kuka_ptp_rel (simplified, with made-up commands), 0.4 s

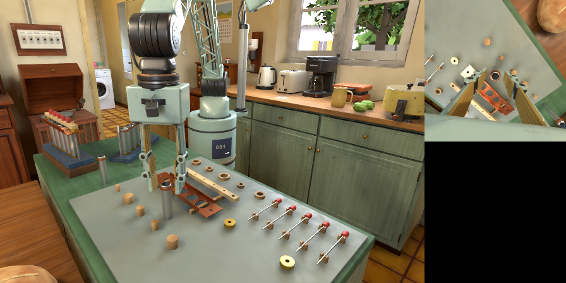R joints 34 43 82 0 55 1, 763 -497 114, 0 0 -100, -57 -82 0, 54. Torso joints 37. Base. Camera 1318 -637 426, -85 41 -34, 44 90 0

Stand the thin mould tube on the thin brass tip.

PTP_REL {A1 0.02, A2 0.09, A3 -0.08, A4 0.00, A5 0.10, A6 -0.02}
GRIP(23.3)
